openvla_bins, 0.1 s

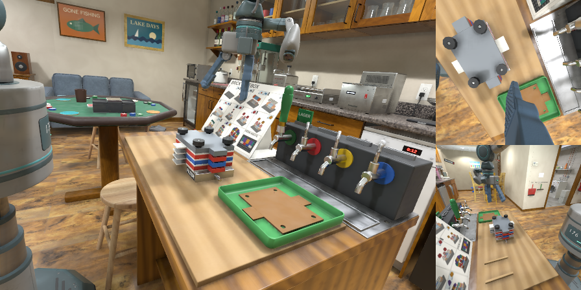R 60 -131 605, -10 95 31, 97 17 -19, 90. Camera 295, 10 -95 -30

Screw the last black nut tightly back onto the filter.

done
